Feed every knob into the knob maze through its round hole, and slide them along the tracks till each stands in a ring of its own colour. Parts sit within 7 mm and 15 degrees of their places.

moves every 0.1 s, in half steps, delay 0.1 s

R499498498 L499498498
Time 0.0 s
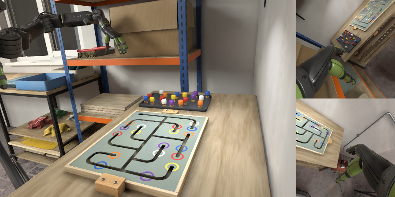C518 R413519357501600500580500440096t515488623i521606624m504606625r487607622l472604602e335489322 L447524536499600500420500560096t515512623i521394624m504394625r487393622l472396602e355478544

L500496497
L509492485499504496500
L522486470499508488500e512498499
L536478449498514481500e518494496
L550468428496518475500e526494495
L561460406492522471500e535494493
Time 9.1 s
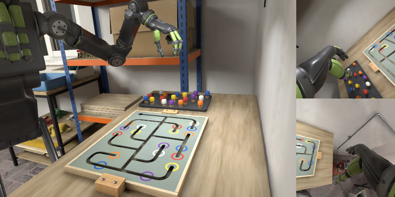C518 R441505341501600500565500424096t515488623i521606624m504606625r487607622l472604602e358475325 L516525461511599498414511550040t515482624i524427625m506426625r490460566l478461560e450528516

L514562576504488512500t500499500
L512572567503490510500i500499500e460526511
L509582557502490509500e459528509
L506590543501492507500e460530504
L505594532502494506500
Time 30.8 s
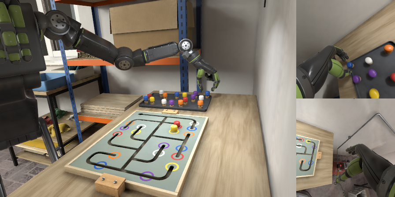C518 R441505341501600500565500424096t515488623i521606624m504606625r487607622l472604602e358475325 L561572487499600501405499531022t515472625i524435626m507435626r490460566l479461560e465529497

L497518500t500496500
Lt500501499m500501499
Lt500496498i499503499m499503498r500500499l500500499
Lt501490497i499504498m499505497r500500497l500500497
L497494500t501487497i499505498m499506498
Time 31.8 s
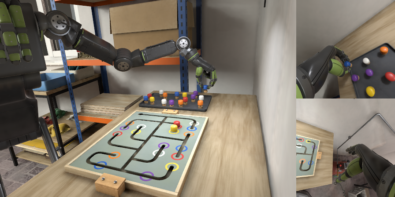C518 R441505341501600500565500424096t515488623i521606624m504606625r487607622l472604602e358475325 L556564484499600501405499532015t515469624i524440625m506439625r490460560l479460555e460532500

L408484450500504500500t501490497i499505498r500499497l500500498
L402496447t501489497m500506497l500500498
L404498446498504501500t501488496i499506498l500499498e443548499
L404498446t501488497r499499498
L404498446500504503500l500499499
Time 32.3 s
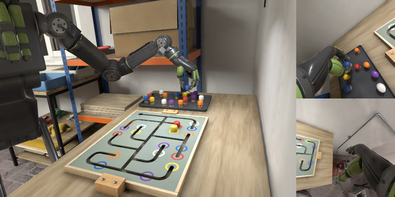C518 R441505341501600500565500424096t515488623i521606624m504606625r487607622l472604602e358475325 L531562470500600501406500535014t515469624i524440625m506439625r490459557l478459552e445545502

L401500445r500499499l500499499
L404500446500504500500
L404500446r500498499
L404498446500504503500
L404500446500504503500
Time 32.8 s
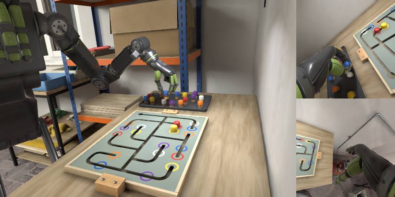C518 R441505341501600500565500424096t515488623i521606624m504606625r487607622l472604602e358475325 L508562456500600501407500537014t515469624i524440625m506439625r490457556l478458551e433551502

L405504447
L408512448498504501500
L416522451
L441532467
L469536483
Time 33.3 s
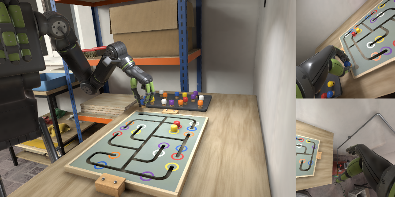C518 R441505341501600500565500424096t515488623i521606624m504606625r487607622l472604602e358475325 L484567442499600500408499539014t515469624i524440625m506439625r490457555l478458551e418557499

L488524494t500490497i499504498m500505498
Lt500492498i499504499m500504499
hold
hold
hold
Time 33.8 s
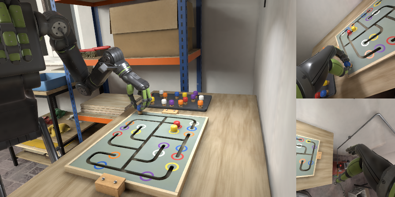C518 R441505342501600500565500424096t515488623i521606624m504606625r487607622l472604602e358475325 L483570441499600500408499540015t515469624i523440625m507438625r490457555l478458551e415558499

L497504500
L497512500
L497518500
L500518500
L509510495
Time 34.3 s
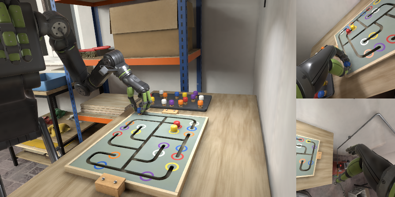C518 R441505341501600500565500424096t515488623i521606624m504606625r487607622l472604602e358475325 L483574441499600500408499540015t515469624i523440625m507438625r490457555l478458551e413558499

L524500489
L541496481
L554496475
L562496472
L563496471
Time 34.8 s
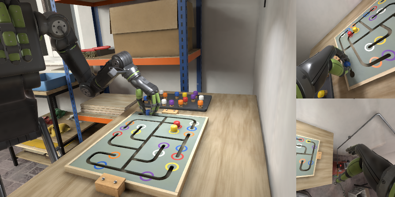C518 R441505341501600500565500424096t515488623i521606624m504606625r487607622l472604602e358475325 L495575436499600500408499540015t515469624i523440625m507439625r490457555l478458551e424559493

L562496472
L563496473t501490497m500506498
L563496473t501489496i499505498
L563496471t501488496i499506498m499507497
L562496469
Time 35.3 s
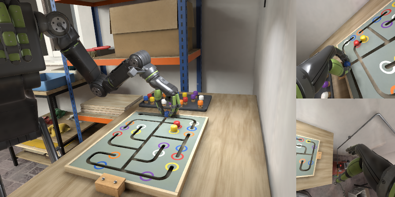C518 R441505341501600500565500424096t515488623i521606624m504606625r487607622l472604602e358475325 L511575429499600500408499540014t515469624i523440625m507439626r490457555l478458551e436557486

L563496471t501489497
L565496472
L565496472
L555496470
L536496464
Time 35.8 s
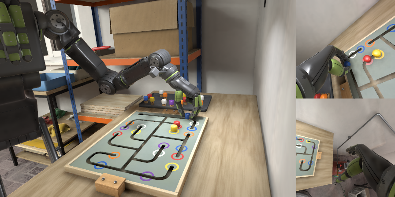C518 R441505341501600500565500424096t515488623i521606624m504606625r487607622l472604602e358475325 L530575420499600500408498540014t515469624i523440625m506439625r490457555l478458551e452550474

L511496459
L493496452
L480496445
L472496441
L475496451
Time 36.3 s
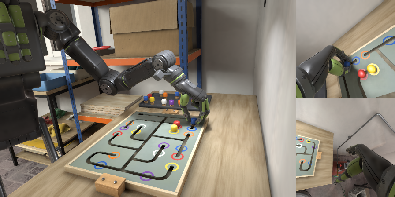C518 R441505341501600500565500424096t515488623i521606624m504606625r487607622l472604602e358475325 L530575409499600500408499540014t515469624i523440625m506439625r490457555l478458551e454550466

L481498466
L490496485
hold
L497496500
hold
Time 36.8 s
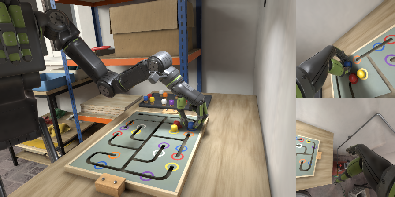C518 R441505342501600500565500424096t515488623i521606624m504606625r487607622l472604602e358475325 L527575402499600500408499540014t515469624i523440625m506439625r490457555l478458551e453550462

Lt500491498i499504499m500505498
Lt500497499i500501499m500502499
L497494500t500501500i500499500m500499500
L497476502t500503500i500497500m500497500
L496456508t500505500i500495500m500495500
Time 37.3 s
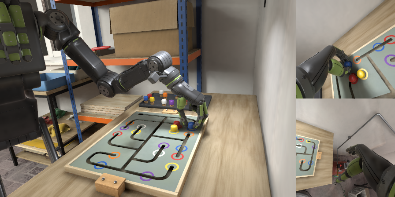C518 R441505341501600500565500424096t515488623i521606624m504606625r487607622l472604602e358475325 L527573402499600500408499540018t515471624i523439625m506437625r490457555l478458551e453550462

L491456540t500511500i500487500m500488500r500502504l501502503
L482468575t500508500m500490500l500501503
L480484597r500502507l500501504
L479492603r500500504l500501502
L477498604r500500502l501502504
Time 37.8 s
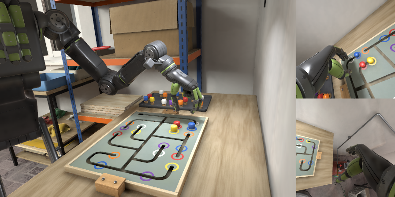C518 R441505342501600500565500424096t515488623i521606624m504606625r487607622l472604602e358475325 L523566422499600500408500540039t515480624i523426625m506426625r490459562l478460555e450551476

L478498601r500500502l501501504
L478498601
L479496603r500500502l500500502
L479498603r500500502
L477498604
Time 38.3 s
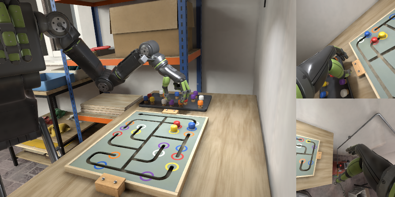C518 R441505341501600500565500424096t515488623i521606624m504606625r487607622l472604602e358475325 L518566447499600500408500540039t515480624i523426625m506426625r490459564l479461559e441552492

L476498603r500501501
L479498603
L481498602e458496538
L478498601e460496534
L478498601e462492532
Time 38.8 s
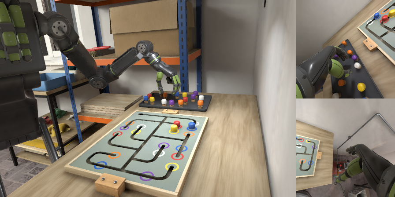C518 R441505341501600500565500424096t515488623i521606624m504606625r487607622l472604602e358475325 L512567477499600500408499540039t515480624i523426625m506426625r490460566l478461560e427551507

L479498603e465488533
L478498601e468488530
L478500596
L484506574
L488512550
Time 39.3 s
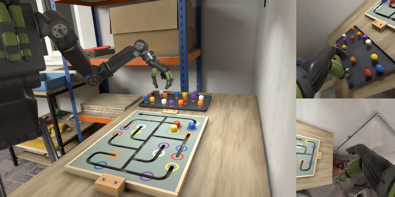C518 R441505342501600500565500424096t515488623i521606624m504606625r487607622l472604602e358475325 L508567501499600500408499540039t515480624i523426625m506426625r490460566l478461560e419549513

L493508523
hold
L499498498502500499500
hold
L499500498t500495500i500505500m500506500
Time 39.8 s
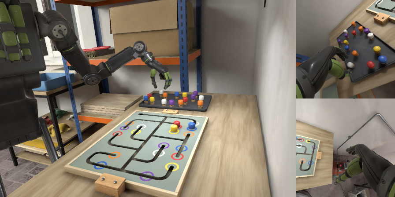C518 R441505342501600500565500424096t515488623i521606624m504606625r487607622l472604602e358475325 L507569506499600500408499540039t515480624i523426625m506426625r490460566l478461560e417548514

L499512498t500489500i500511500m500512500
L499526498t500489500i500511500m501512500
L499528498t500490500m500505500
L499520498t500498500i500505500m500504500
L497508500t500501500i500501500m500502500
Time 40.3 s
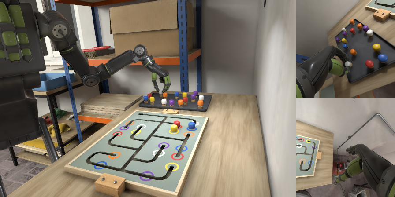C518 R441505342501600500565500424096t515488623i521606624m504606625r487607622l472604602e358475325 L507574505499600500408499540017t515469624i523437625m506437626r490460566l478461560e416549513

Lt501497498i500502499m500505498r500500499l500500499
Lt501490497i499503499m500505498r500500497l501500497
L497494500t501488496i499504498m500505497
L497474500t500488497i499505499m500506498r500500497l501499497
L496452495r500500497l501499497
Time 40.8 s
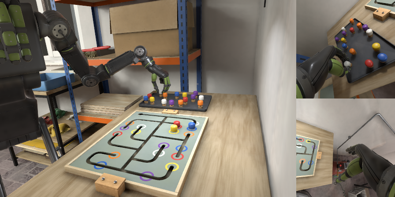C518 R441505342501600500565500424096t515488623i521606624m504606625r487607622l472604602e358475325 L506573505499600500408499540015t516469623i523439625m506439625r490460563l479461557e416549513

L487442467
L476446437m499507497r500500497l500500498
L466464415
L462484403r500499497l500500498
L460496397
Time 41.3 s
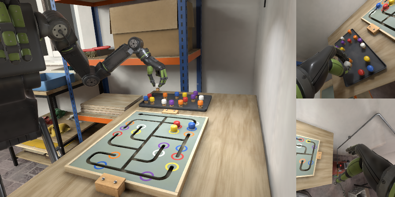C518 R441505342501600500565500424096t515488623i521606624m504606625r487607622l472604602e358475325 L501562491500600501408499540015t515468624i523439625m506439625r490460559l479460554e416549513

L459498400
L459498400t500490497r499499499l500499499e498522466
L459498400e506522462
L461498398e509520463
L461502401r500499499l500499499
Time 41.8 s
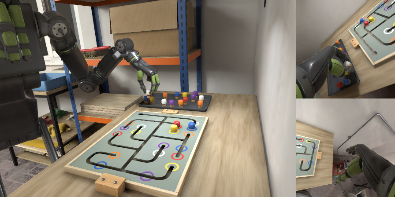C518 R441505341501600500565500424096t515488623i521606624m504606625r487607622l472604602e358475325 L490562461500600501408499539015t515469624i523439625m506439625r490459557l478459552e416556503

L461512401
L464522409
L475532439
L485536468
L493524491
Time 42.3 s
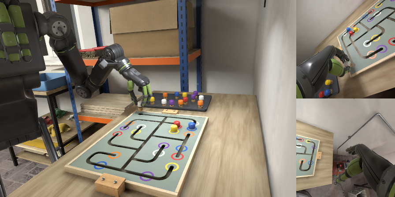C518 R441505341501600500565500424096t515488623i521606624m504606625r487607622l472604602e358475325 L483568442500600501408499540015t515469624i523439625m506439625r490458556l478458551e415560495

L496508498
hold
hold
hold
L500500500
L500506500
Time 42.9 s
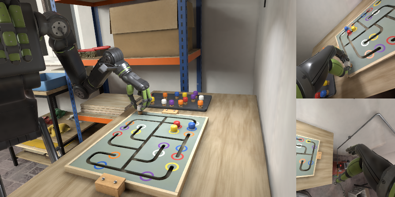C518 R441505341501600500565500424096t515488623i521606624m504606625r487607622l472604602e358475325 L483571441499600500408499540015t515469624i523439625m506439625r490458556l478458551e412560495

L497512500
L497516500
L499514498
L508508497
L519500492
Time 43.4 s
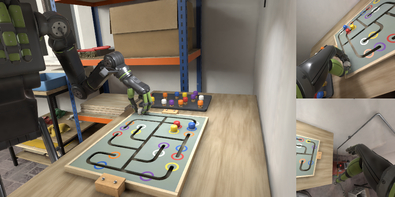C518 R441505342501600500565500424096t515488623i521606624m504606625r487607622l472604602e358475325 L484575441499600500408499540015t515469624i523439625m506439625r490458556l478458551e411561494

L538496483
L551496475
L559496474
L560498473t499490497r500499500
L560496473
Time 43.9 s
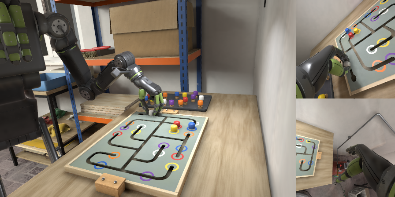C518 R441505341501600500565500424096t515488623i521606624m504606625r487607622l472604602e358475325 L496575436499600501408499540015t515469624i523439625m506439625r490458556l478458551e421561490

L560496473
L560496473
L560496473
L562496472
L562498472
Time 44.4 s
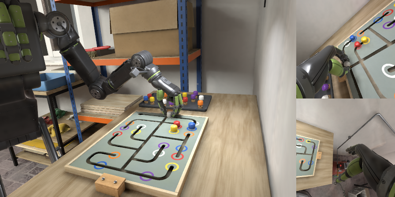C518 R441505341501600500565500424096t515488623i521606624m504606625r487607622l472604602e358475325 L515575428499600501408499540015t514469624i523439625m506439625r490457556l478458551e439557479

L560496473
L559496474
L554496475
L546496474
L527496466
